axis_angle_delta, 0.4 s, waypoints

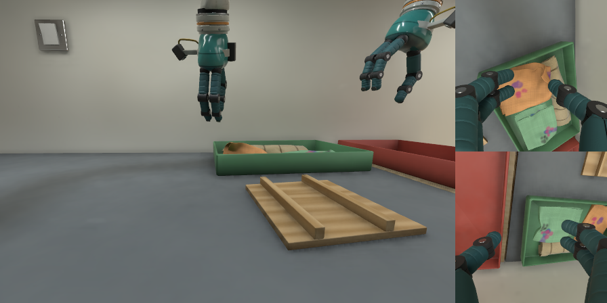R 605 -347 178, 2 26 -97, -27 93 24, 75, tips 0 -47 146, 12 45 147, -12 45 147. L 617 24 136, 38 -1 -92, 90 -22 38, 42, tips 0 30 146, 12 -29 147, -12 -29 147. Base. Head 0 10. Camera 180 0 116, 98 0 -18, 0 -100 0

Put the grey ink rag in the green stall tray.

right position: -1.5 -0.7 0.0; rotation: -0.10 -0.50 0.86 5.9; gripper: 7.5; thumb: 0.0 0.0 0.0; index: 0.0 0.0 0.0; middle: 0.0 0.0 0.0
left position: -3.4 7.2 2.0; rotation: 0.29 0.54 -0.79 10.9; thumb: 0.0 0.0 0.0; index: 0.0 0.0 0.0; middle: 0.0 0.0 0.0
base: 0.0 0.0 0.0
head: 0.1 0.0
